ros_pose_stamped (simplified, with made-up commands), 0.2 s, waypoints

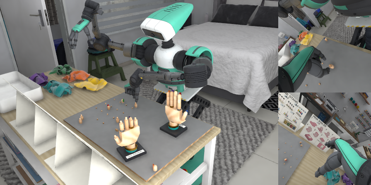R 461 -302 1193, 0 -1 -100, 100 0 0, 96, tips 15 -12 123, 21 106 124, 4 106 125, -13 107 122, -28 104 102. L 310 -64 872, -2 -6 -100, 41 91 -6, 17, tips 15 -24 124, 15 -69 126, 7 -43 74, -10 -41 66, -22 -40 59. Base. Camera 1127 875 1512, -60 -67 -44, -72 69 -6
right_pose: {position: {x: 0.4612, y: -0.3017, z: 1.1928}, orientation: {x: 0.707, y: 0.707, z: -0.002, w: 0.003}}
right_gripper: {position: 0.0960}
right_thumb: {thumb_x: 0.0149, thumb_y: -0.0120, thumb_z: 0.1231}
right_index: {index_x: 0.0211, index_y: 0.1056, index_z: 0.1242}
right_middle: {middle_x: 0.0039, middle_y: 0.1063, middle_z: 0.1253}
right_ring: {ring_x: -0.0125, ring_y: 0.1067, ring_z: 0.1216}
right_little: {little_x: -0.0282, little_y: 0.1044, little_z: 0.1022}
left_pose: {position: {x: 0.3098, y: -0.0638, z: 0.8716}, orientation: {x: -0.212, y: -0.977, z: 0.031, w: 0.005}}
left_gripper: {position: 0.0172}
left_thumb: {thumb_x: 0.0146, thumb_y: -0.0241, thumb_z: 0.1243}
left_index: {index_x: 0.0153, index_y: -0.0693, index_z: 0.1256}
left_middle: {middle_x: 0.0066, middle_y: -0.0431, middle_z: 0.0737}
left_ring: {ring_x: -0.0099, ring_y: -0.0406, ring_z: 0.0657}
left_little: {little_x: -0.0216, little_y: -0.0395, little_z: 0.0591}
base: {forward: 0.0000, left: 0.0000, turn_left: 0.000}

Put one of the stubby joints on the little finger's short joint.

right_pose: {position: {x: 0.4613, y: -0.3016, z: 1.1927}, orientation: {x: 0.707, y: 0.707, z: -0.002, w: 0.003}}
left_pose: {position: {x: 0.3100, y: -0.0638, z: 0.8606}, orientation: {x: -0.212, y: -0.977, z: 0.031, w: 0.005}}
left_gripper: {position: 0.0112}
left_thumb: {thumb_x: 0.0156, thumb_y: -0.0291, thumb_z: 0.1243}
left_index: {index_x: 0.0153, index_y: -0.0633, index_z: 0.1256}
left_middle: {middle_x: 0.0058, middle_y: -0.0436, middle_z: 0.0731}
left_ring: {ring_x: -0.0100, ring_y: -0.0405, ring_z: 0.0649}
left_little: {little_x: -0.0210, little_y: -0.0396, little_z: 0.0585}
